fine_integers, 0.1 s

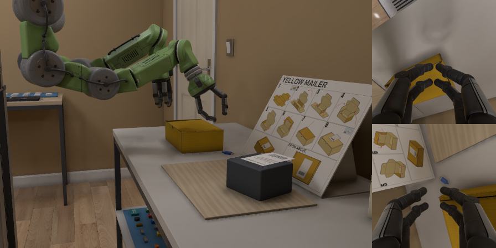R 636 -133 911, 46 -30 -84, -82 22 -53, 25, tips 18 -21 146, 18 20 147, -18 20 147, -18 -20 147. L 498 85 926, 12 -3 -99, 45 89 2, 3, tips 18 10 145, 18 -9 145, -18 -10 145, -18 8 145. Base. Camera 159 -1356 1123, 28 94 -18, 96 -28 0
63557,-13338,91138,-16629,22897,-7827,2532,1842,-2098,14650,1842,2035,14681,-1842,2029,14686,-1842,-1984,14681,49758,8518,92591,7060,29373,-70,322,1845,1012,14543,1842,-911,14540,-1842,-960,14522,-1842,812,14539,0,0,0

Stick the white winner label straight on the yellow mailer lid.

63934,-18805,91252,-14266,23515,-10293,2612,1842,-2130,14661,1842,2089,14698,-1842,2083,14703,-1842,-2051,14698,51710,9697,92806,10282,28585,14,815,1845,1230,14651,1842,-1192,14680,-1842,-1241,14662,-1842,1196,14677,6,4,-1
